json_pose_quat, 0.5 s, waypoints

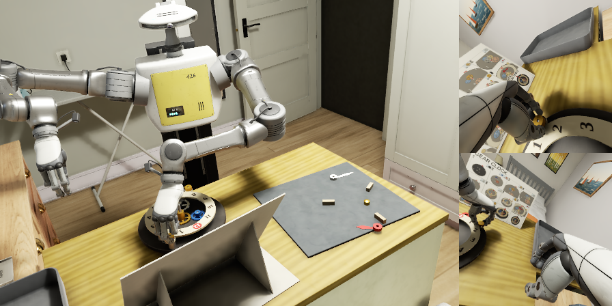R 522 -418 209, 0 1 -100, 100 0 0, 38, tips 14 23 134, 26 78 135, 7 78 136, -11 43 71. L 666 -160 61, 0 1 -100, -90 44 0, 18, tips 15 -31 135, 26 -65 136, 7 -65 136, -11 -43 71. Base. Camera 1544 -124 762, -86 17 -48, 25 96 -11
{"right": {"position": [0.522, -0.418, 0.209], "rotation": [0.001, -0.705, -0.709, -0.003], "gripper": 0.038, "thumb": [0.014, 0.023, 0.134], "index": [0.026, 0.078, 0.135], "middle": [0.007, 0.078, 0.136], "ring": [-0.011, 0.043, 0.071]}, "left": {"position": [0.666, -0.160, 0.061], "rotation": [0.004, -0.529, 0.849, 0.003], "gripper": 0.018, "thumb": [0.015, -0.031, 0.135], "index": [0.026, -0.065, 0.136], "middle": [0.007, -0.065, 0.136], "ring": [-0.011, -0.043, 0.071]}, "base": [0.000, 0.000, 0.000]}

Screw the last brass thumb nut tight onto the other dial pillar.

{"right": {"rotation": [0.000, -0.706, -0.708, -0.003], "middle": [0.007, 0.079, 0.136], "ring": [-0.011, 0.043, 0.070]}, "left": {"position": [0.666, -0.160, 0.062], "rotation": [-0.001, -0.421, 0.907, 0.001], "gripper": 0.000, "thumb": [0.020, -0.072, 0.117], "index": [0.022, -0.046, 0.128], "middle": [0.006, -0.047, 0.126], "ring": [-0.011, -0.043, 0.066]}}
